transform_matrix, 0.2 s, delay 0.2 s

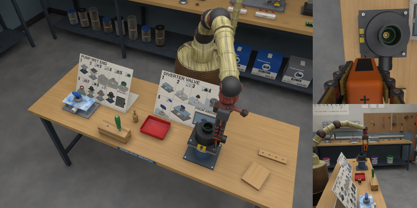R 788 7 316, 0 0 -100, -92 38 0, 41. Base. Camera 1516 -243 1259, -69 -4 -72, -4 100 -2
matrix: -0.382 -0.924 0.001 0.788 -0.924 0.382 0.005 0.007 -0.005 0.001 -1.000 0.316; gripper: 0.041
base: 0.000 0.000 0.000

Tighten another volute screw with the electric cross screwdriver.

matrix: -0.395 -0.919 0.001 0.787 -0.919 0.395 0.003 0.005 -0.003 0.001 -1.000 0.361; gripper: 0.029
